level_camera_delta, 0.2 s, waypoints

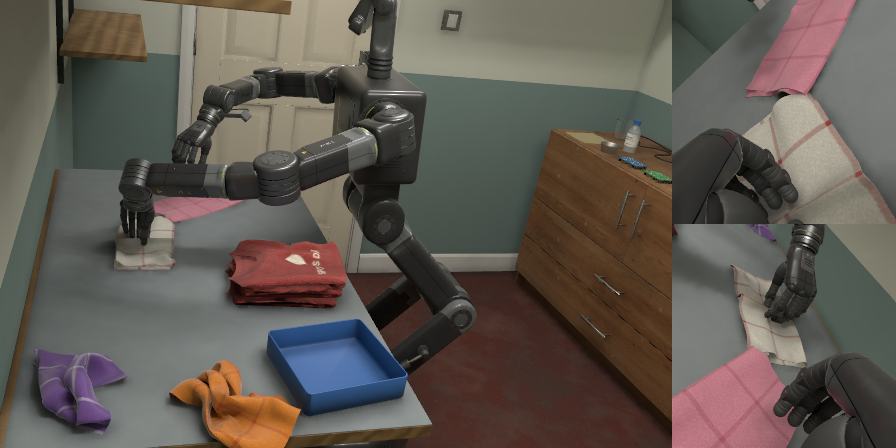R -301 696 1844, -6 98 -16, -37 -17 -91, 38, tips 15 20 124, 21 73 125, 4 73 126, -12 73 122, -27 75 109. L -362 769 1543, -1 100 2, 21 2 -98, 15, tips 16 -34 123, 21 -63 125, 4 -66 125, -12 -61 122, -27 -62 109. Base. Camera 784, 5 40 92, 99 -13 0

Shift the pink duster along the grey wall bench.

R500500500t500499500i500500500m500500500r500499500l500500500 L501504499500500500511t499509502i500495501m500498501r500493500l500492500 B500500500
